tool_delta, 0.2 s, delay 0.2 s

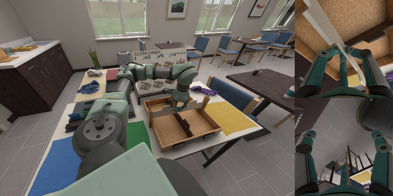R 479 306 -265, 0 100 0, -53 0 85, 142, tips 0 -82 147, 71 41 147, -71 41 147. L 176 439 418, 0 100 1, -29 -1 96, 1, tips 0 11 147, 6 -5 145, -5 -5 146. Base. Head 58 40. Camera 547, 0 64 76, 100 0 0

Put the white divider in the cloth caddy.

R500500500500500500500 L499499504497497499510t500481489i481512485m520515483 B500500500
